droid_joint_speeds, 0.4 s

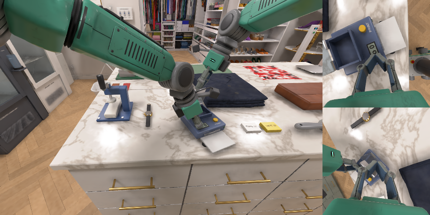R joints 141 15 18 83 -1 -60 139, 574 -213 143, 0 37 -93, 72 -65 -26, 0. L joints 127 -14 51 82 -24 -33 151, 460 -184 53, 4 -45 -89, -100 -9 0, 0. Torso joints 242. Base. Head -7 36. Camera 130 -11 381, 81 -10 -58, -12 -99 0

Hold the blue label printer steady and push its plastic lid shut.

[0.24, 0.14, -0.12, 0.60, -0.04, 0.34, -0.05, 1.00, 0.00, 0.00, 0.00, -0.01, 0.00, 0.00, 0.00, 1.00, -0.001, 0.000, 0.000, 0.000, 0.00, 0.00]
